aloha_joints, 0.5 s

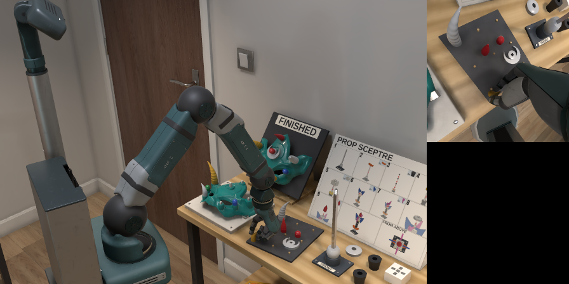R joints -5 38 113 29 60, 491 78 814, -35 49 -80, 47 -65 -60, 4, tips 15 33 124, 15 61 126, 6 44 70. Torso joints 613. Base. Camera -229 -1191 1906, 38 81 -46, 89 -45 -6
[-0.094, 0.658, 1.981, 0.503, 1.039, 0.04, 0.015, 0.033, 0.124, 0.015, 0.061, 0.126, 0.006, 0.044, 0.070, 0.613, 0.000, 0.000, 0.000]

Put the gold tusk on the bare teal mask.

[-0.131, 0.578, 1.998, 0.570, 1.115, 0.00, 0.015, 0.039, 0.123, 0.016, 0.057, 0.125, 0.006, 0.044, 0.069, 0.613, 0.000, 0.000, 0.000]
